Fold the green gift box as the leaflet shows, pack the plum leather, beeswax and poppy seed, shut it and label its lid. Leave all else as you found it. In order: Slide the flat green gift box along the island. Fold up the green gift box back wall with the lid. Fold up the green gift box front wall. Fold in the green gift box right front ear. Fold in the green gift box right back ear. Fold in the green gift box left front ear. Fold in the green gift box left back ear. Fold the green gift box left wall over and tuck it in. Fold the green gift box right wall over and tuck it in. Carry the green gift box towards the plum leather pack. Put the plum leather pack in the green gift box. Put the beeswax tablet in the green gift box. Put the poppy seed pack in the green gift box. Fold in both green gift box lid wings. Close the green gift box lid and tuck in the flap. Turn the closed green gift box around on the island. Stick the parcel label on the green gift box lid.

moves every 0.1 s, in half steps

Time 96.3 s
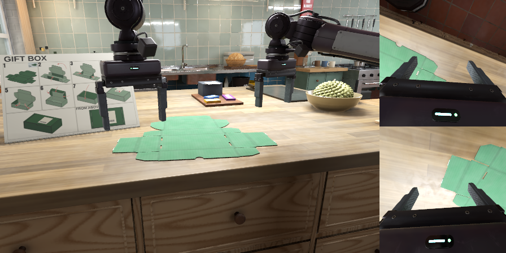C518 R565541432500600500412500452110e639508384 L473538374500600500412500452110e482441306

R503498500 L503498500
B500502499
B499507498
B498515496
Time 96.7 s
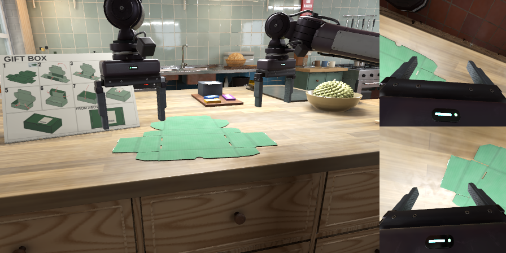C518 R564541432500600500412500452110e638508384 L472538374500600500412500453110e481441306

B498523494
L498500493 B497530491
B496536490
B496541488
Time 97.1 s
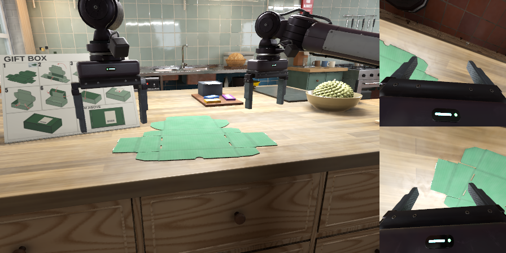C518 R555541425500600500411500455110e629508376 L461538369500600500411500455110e470441302

B496546487
B495550486
B495553485
B495554484
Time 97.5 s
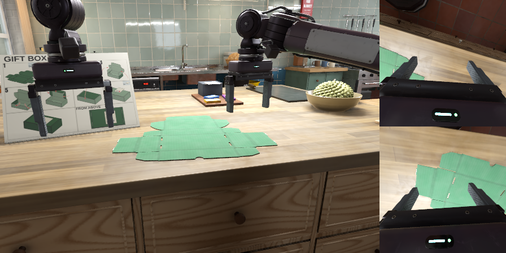C518 R540541415500600500409500459110e613508363 L444538364500600500409500459110e450441296

B495554484
B495554485
R506500500 B495553485
B495550485
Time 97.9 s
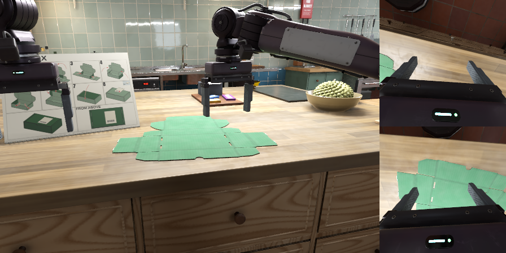C518 R524541405500600500407500463110e594508350 L426538359500600500407500463110e429441291

B496547487
B496542488
B496537489
B496531491
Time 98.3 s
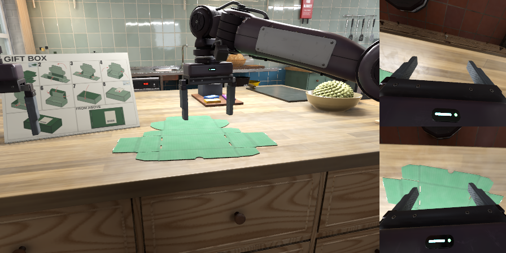C518 R513541399500600500406500466110e579508340 L414538356500600500406500466110e412441288

B497524493
B498517495
B499510497
hold
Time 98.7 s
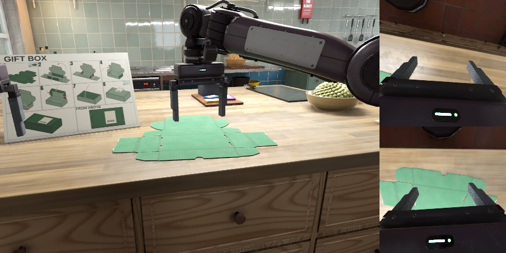C518 R508541395500600500405500468110e573508336 L407538354500600500405500468110e404441286

hold
hold
hold
hold
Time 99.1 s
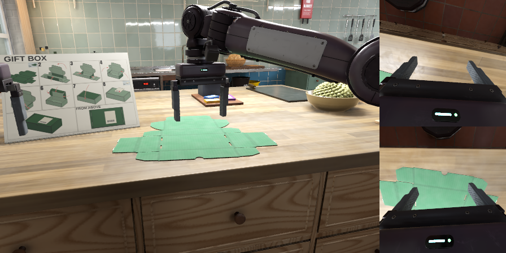C518 R508541396500600500405500468110e573508336 L408538355500600500405500468110e404441286

R512498508504504501476 L517498517504502501497
R528496519512508502462 L539494541509502502496
R545496531516512503500 L557492562512504502500
R551494539519514506460 L568490574515504505500
